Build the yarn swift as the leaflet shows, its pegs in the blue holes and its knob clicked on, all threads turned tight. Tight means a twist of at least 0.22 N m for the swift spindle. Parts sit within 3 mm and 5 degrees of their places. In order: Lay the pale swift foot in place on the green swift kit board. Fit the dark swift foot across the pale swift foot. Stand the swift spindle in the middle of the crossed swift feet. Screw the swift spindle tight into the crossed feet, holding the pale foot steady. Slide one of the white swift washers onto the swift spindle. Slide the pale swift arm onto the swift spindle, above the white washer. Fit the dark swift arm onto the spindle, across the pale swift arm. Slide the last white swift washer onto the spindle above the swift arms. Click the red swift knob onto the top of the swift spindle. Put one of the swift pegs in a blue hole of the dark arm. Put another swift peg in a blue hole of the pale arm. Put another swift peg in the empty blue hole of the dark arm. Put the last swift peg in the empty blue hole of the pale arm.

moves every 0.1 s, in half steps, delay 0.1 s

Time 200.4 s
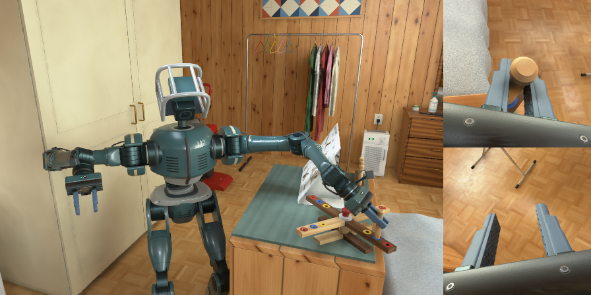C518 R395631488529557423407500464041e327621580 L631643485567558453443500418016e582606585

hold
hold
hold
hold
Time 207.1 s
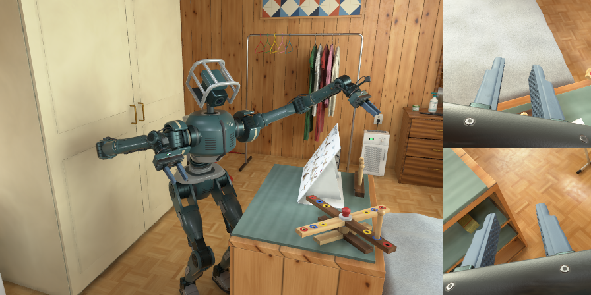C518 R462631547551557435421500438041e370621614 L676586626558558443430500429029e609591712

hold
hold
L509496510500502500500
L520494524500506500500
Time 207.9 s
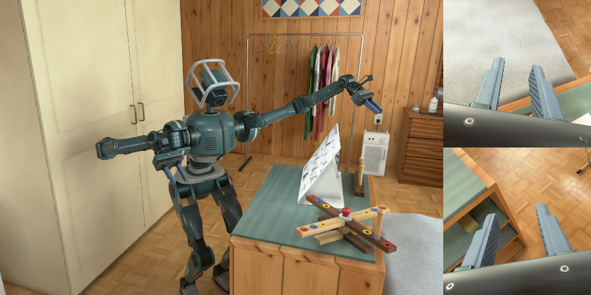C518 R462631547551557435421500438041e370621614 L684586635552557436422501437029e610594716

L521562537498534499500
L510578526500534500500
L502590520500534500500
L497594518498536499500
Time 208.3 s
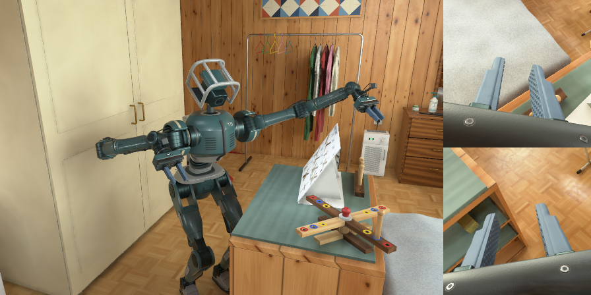C518 R462631547551557435421500438041e370621614 L688600643535556425409501458029e612603721

L491594520500536500500
L484598522502536501500
L478596521502534501500
L473596521502532501500
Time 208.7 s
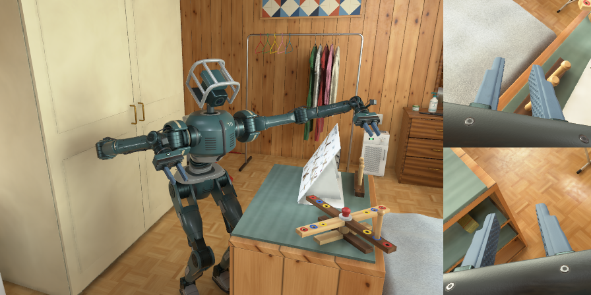C518 R462631547551557435421500438041e370621614 L685622648513556418401500484029e612612724

L465596515502528501500
L460594507502524501500
L459582495502518501500
L462566486502512501500
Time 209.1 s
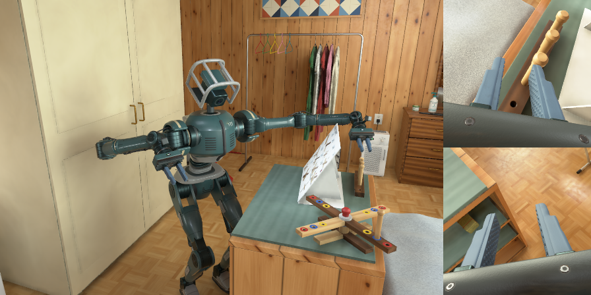C518 R462631547551557435421500438041e370621614 L676644650496557418400500505029e612618729

L470546485
L480528487500502500500
L491512492
hold
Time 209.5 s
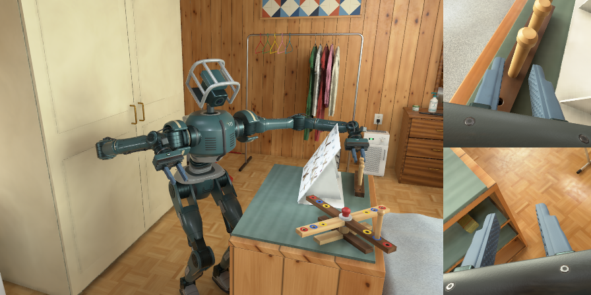C518 R462631547551557435421500438041e370621614 L671651647493557418400500508029e611620731

L500500500
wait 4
L499498497
hold
hold
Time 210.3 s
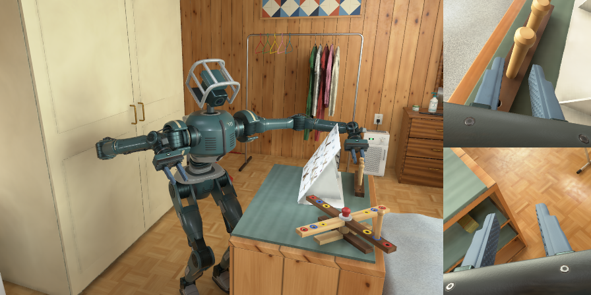C518 R462631547551557435421500438041e370621614 L671651647493557418400500508029e611620731

hold
L499506487e503494493
L497510471
L497512462
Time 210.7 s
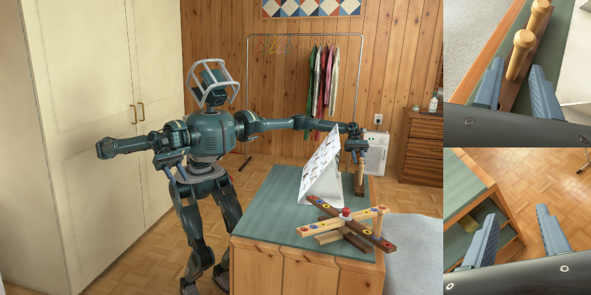C518 R462630547551557435421500438041e370621615 L671652644493557418400500508029e611620729

L497516462
L498512469
L499508478
L498504488
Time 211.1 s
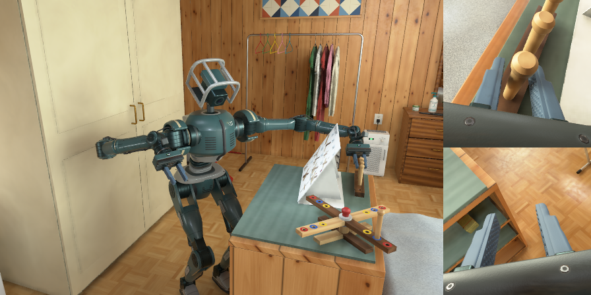C518 R462631547551557435421500438041e370621615 L670655636493557418400500508029e613621724

hold
hold
L500500500500500500471
L500500500
hold
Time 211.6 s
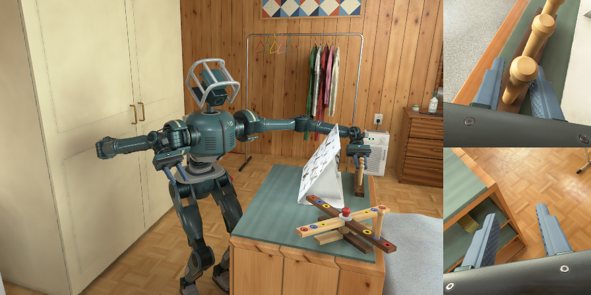C518 R462631547551557435421500438041e370621615 L670655636493557418400500508017e613621724

hold
hold
hold
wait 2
L500486500
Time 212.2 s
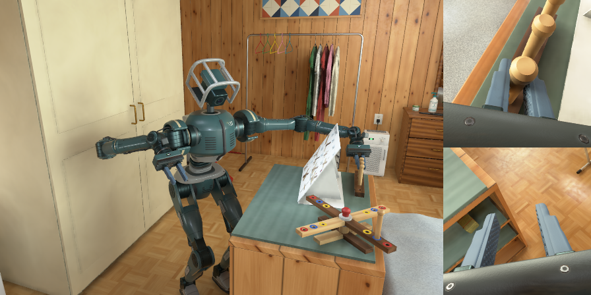C518 R462631547551557435421500438041e370621615 L670655636493557418400500508015e613621724

L501470503
L499462506
L501462513
L505472535500496500500
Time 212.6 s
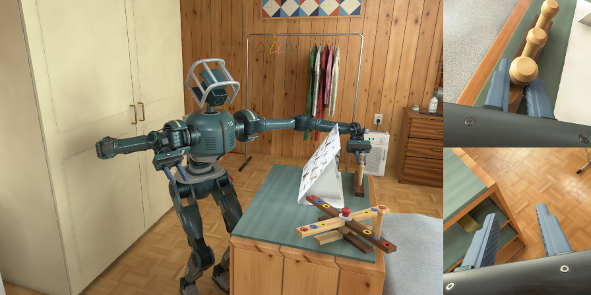C518 R462631547551557435421500438041e370621615 L671647639494557418400500507015e612619725

L508480558500494500500
L511484581499492502500
L510482594499490502500
L509478600500488500500
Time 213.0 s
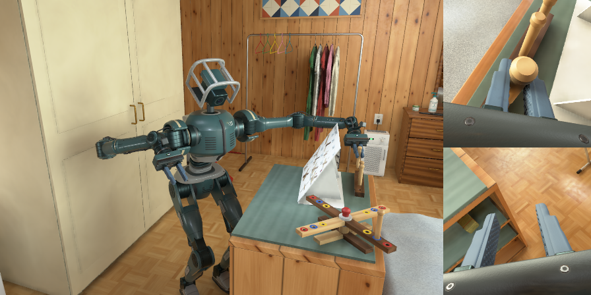C518 R462631547551557436422500438041e370621615 L672643654499557418400499501015e609618737

L505476600500488500500
L491470596500490500500
L478462591500490500500e458506571
L462454579502490501500e452510571
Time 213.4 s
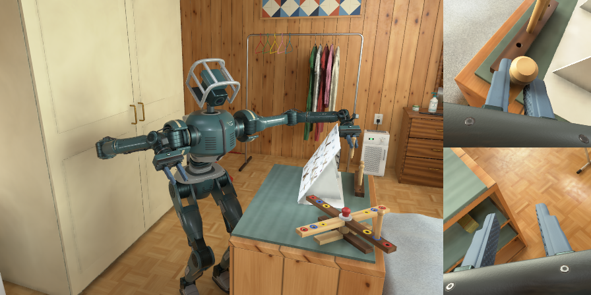C518 R462631547551557436421500438041e370621615 L670637675506557418400500492015e600618753

L448448565502490501500e452512566
L434444552500492500500e446510560
L426442540501492498500e449510552
L421442527501492498500e456510542
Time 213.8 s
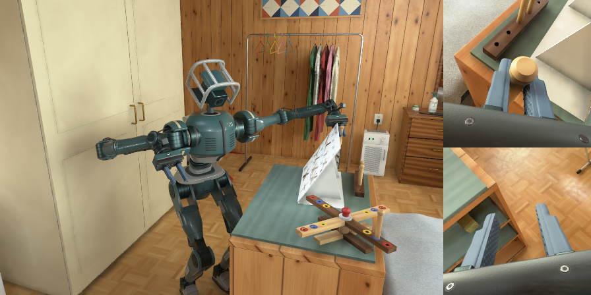C518 R462630547551557435421500438041e370621614 L654623688514558420401501484015e589620766

L418444513500494500500
L416448492500494500500
L417454471500494500500
L421462451500494500500
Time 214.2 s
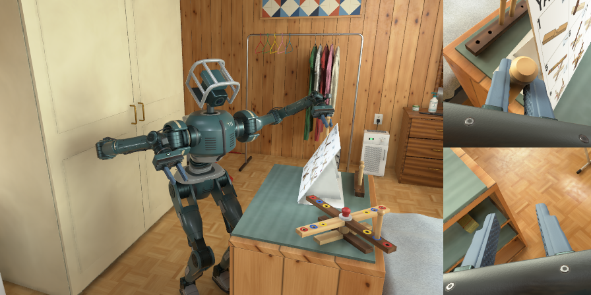C518 R462631547551557435421500438041e370621614 L638613686518558420402501479015e581621772

L427468438e513496490
L434472426499502502500
L442476418499508502500
L450482409499514502500
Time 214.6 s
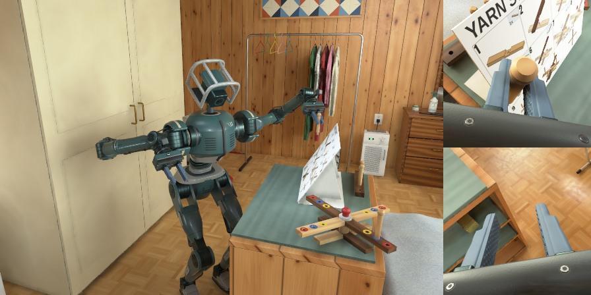C518 R462631547551557435421500438041e370621614 L624607670517558420402501480015e587619768

L458484406499518502500
L469488410497518501500
L478490421497518501500
L484492441500514500500
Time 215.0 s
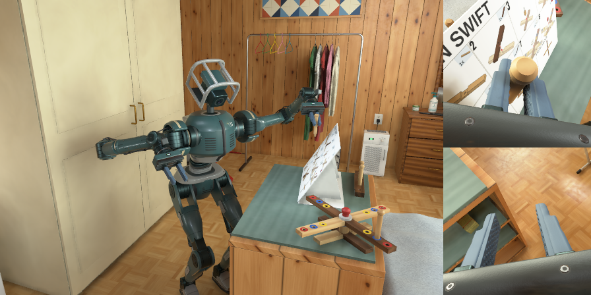C518 R462631547551557435421500438041e370621614 L617604650505558418400500494015e599616754

L490496463500510500500
L495498482
hold
hold
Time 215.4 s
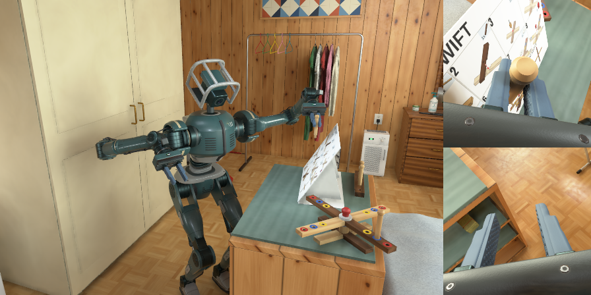C518 R462631547551557435421500438041e370621614 L615603645501558418400500498015e602616750

B501499499
B504495490
B510489474
B516481457
B521475444
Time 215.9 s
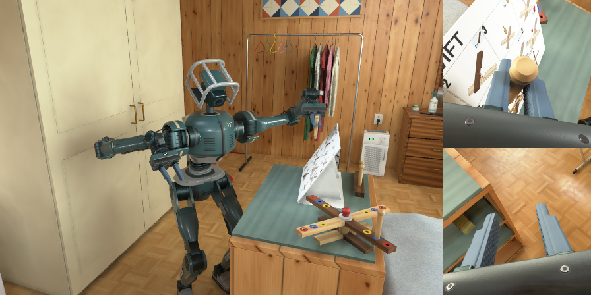C518 R450630543546557432417500444041e363621617 L610603630495557418400499505015e605616735

B523472438
B523472439
B520476446
B515482458
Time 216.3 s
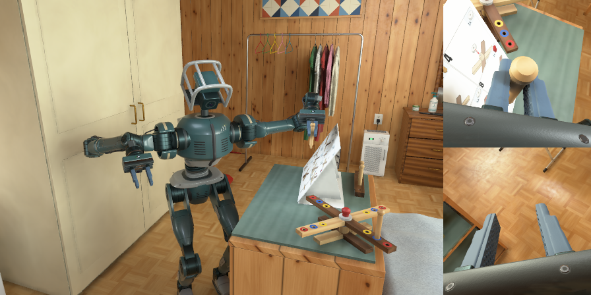C518 R419631536533557425408500460041e347621625 L592603593481558421403500523015e607616697

B509489474
hold
hold
hold
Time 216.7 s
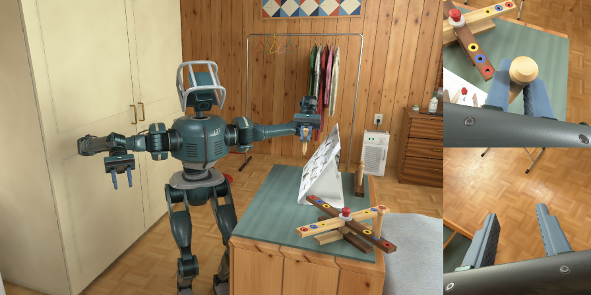C518 R411631536529557423407500464041e344621628 L587603584477558422404500528015e606616688

hold
hold
hold
L495486496
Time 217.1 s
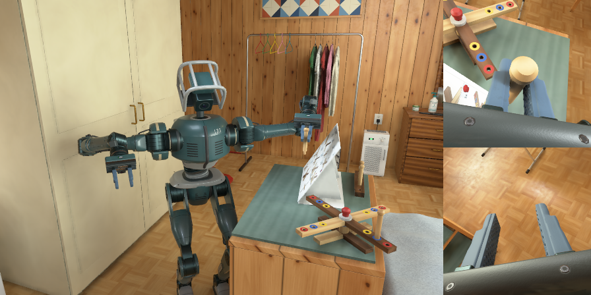C518 R412631536529557423407500464041e344621628 L587603585477558421404500528015e606616688

L488466488
L481444479
L476430470501498498500
L473424462
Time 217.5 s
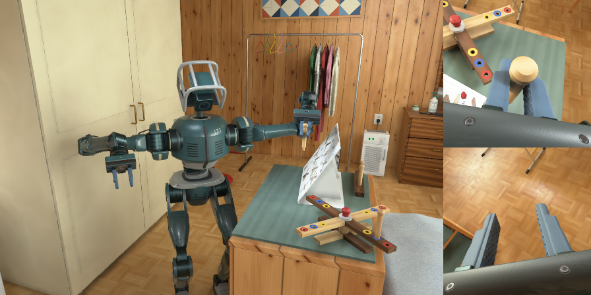C518 R412631536529557423407500464041e344621628 L584594581477558422404500528015e608614675

L474428454500498500500
L487452438499496502500
L499478421497494501500
L508506405498492499500
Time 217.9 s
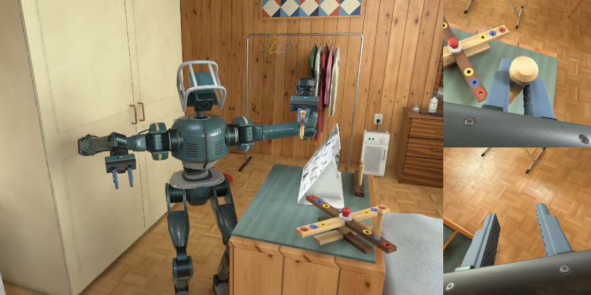C518 R412631536529557423407500464041e344621628 L580582569479558422403499526015e606608655

L512524401498492499500e487496449
L512540401497492501500e487502453
L511548403497490501500e487508455
L509552404498490499500
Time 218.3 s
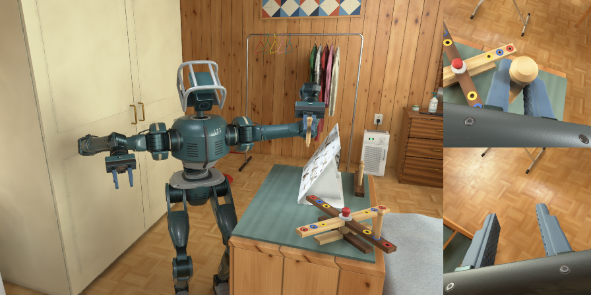C518 R412631536529557423407500464041e344622628 L583589545484558420402499519015e603608644

L507554407498492499500
L508558410498492499500
L508562410500492500500
L509568414500492500500
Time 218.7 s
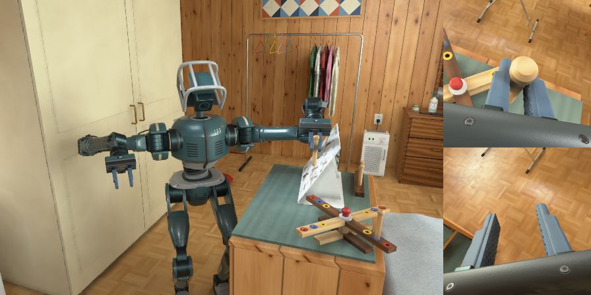C518 R412631536529557423407500464041e344622628 L585600528489557419401500513015e599610632

L509576423500494500500
L510586437500496500500
L510592446
L508586456498498499500
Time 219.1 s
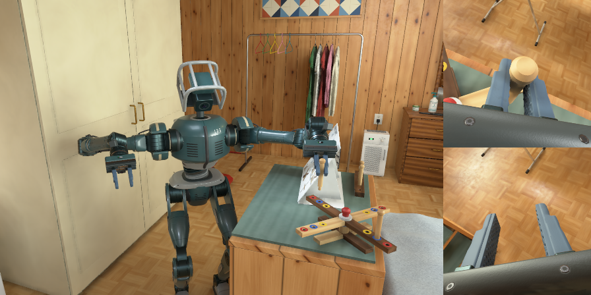C518 R412631536529557423407500464041e344622628 L587620510492558419400500510015e594617624

L507576468500498500500
L503556482
L503538493
L501520498
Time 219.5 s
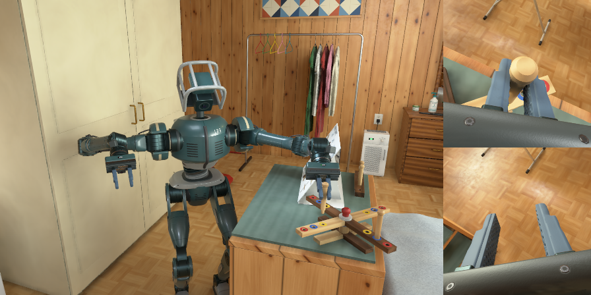C518 R412631536529557423407500464041e344622628 L588633505493558419400500509015e593622622

hold
hold
hold
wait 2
L501500503
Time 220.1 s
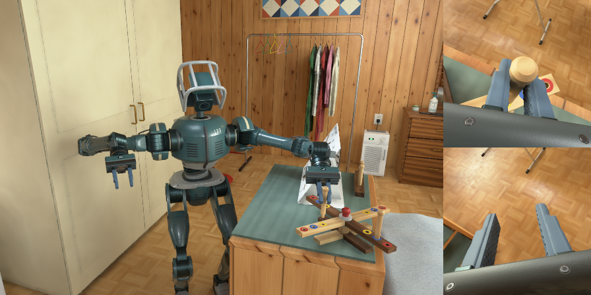C518 R412631536529557423407500464041e344622628 L588634505493558419400500509015e593623622

hold
hold
hold
L486502492
L473506482
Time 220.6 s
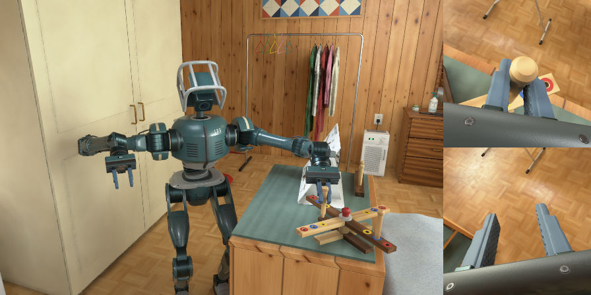C518 R412631536529557423407500464041e344622628 L588634505493558419400500509015e593623622

L461510474
L460512476498500499500
L472516484
L488516493
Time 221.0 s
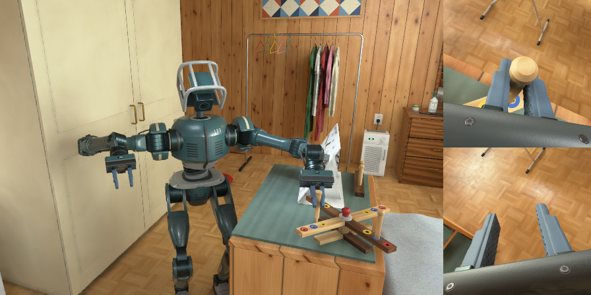C518 R412631536529557423407500464041e344622628 L580636501493558419400500509015e589624618

L496510498
hold
hold
hold
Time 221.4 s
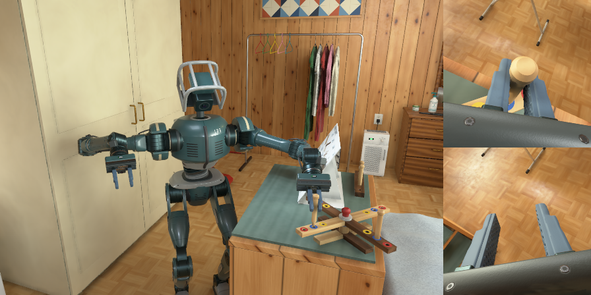C518 R412631536529557423407500464041e344622628 L580638500493558419400500509015e589624617

L502502501500500500509
L502504501
L500502500500500500509
L500500500500500500509
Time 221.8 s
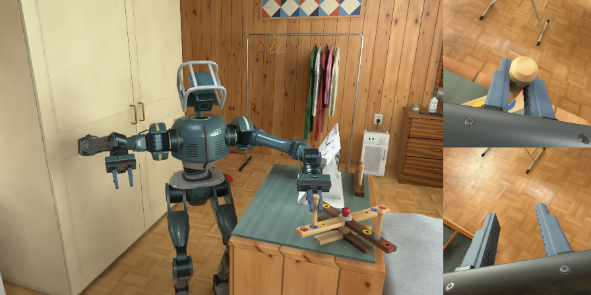C518 R412631536529557423407500464041e344622628 L580638500493558419400500509016e589624618

L500500500500500500509
hold
hold
L500500500500500500509
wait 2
L500502500
hold
L500504500
L500504500
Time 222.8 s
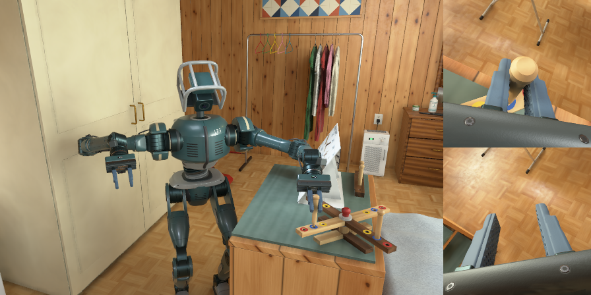C518 R412631536529557423407500464041e344622628 L580639500493558419400500509016e589625618

hold
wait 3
L500502500
hold
L500504500
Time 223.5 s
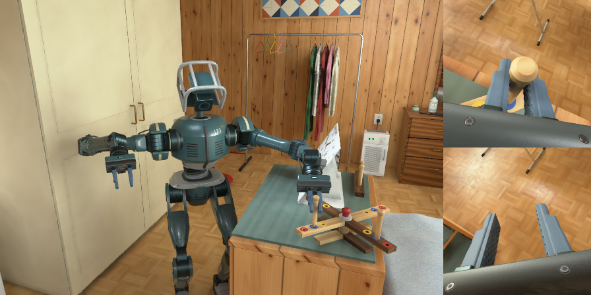C518 R412631536529557423407500464041e344622628 L580640500493558419400500509016e589625618

hold
hold
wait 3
L500502500
hold
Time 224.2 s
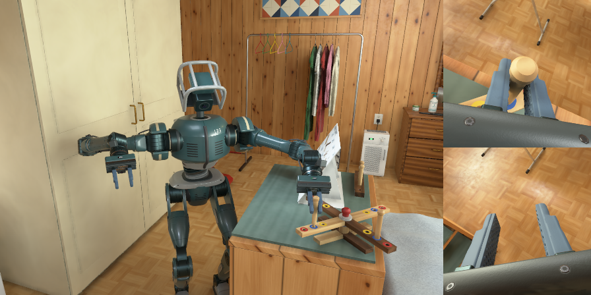C518 R412631536529557423407500464041e344622628 L580640500493558419400500509016e589625618

L500504500
hold
hold
hold
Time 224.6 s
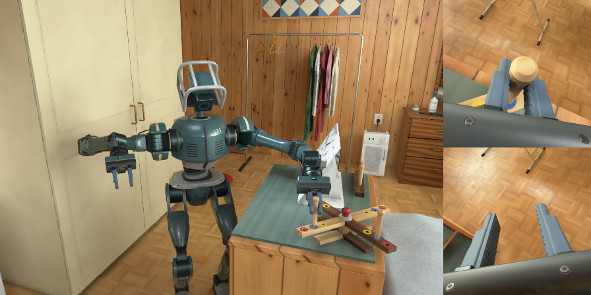C518 R412631536529557423407500464041e344622628 L580641500493558418400500509016e589625618

L500502500
hold
L500504500
L500504500
L500506500
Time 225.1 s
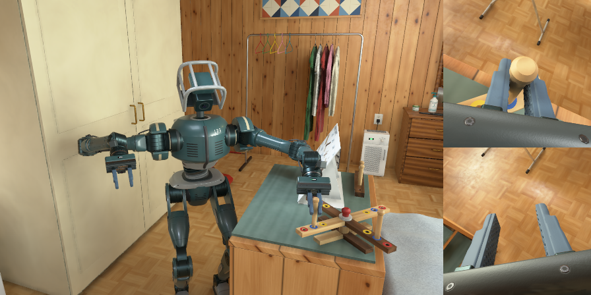C518 R412631536529557423407500464041e344622628 L580641500493557418400500509016e589626618

L500506500
L500506500
L500504500
hold
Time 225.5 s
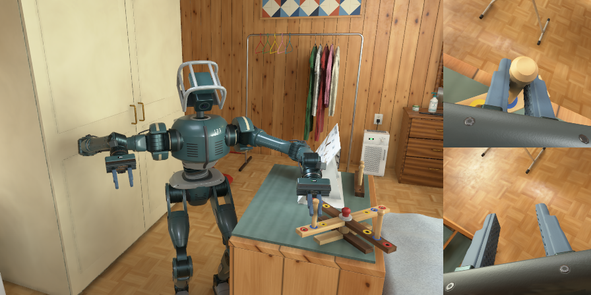C518 R412631536529557423407500464041e344622628 L580643500493558419400500509016e589626618

hold
L500500500500500500518
hold
hold
hold
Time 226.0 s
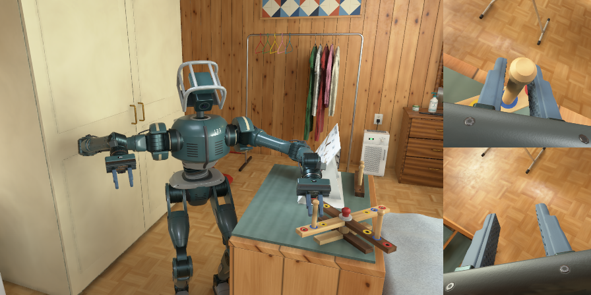C518 R412631536529557423407500464041e344622628 L580643500493558418400500509034e589626618

hold
hold
hold
hold
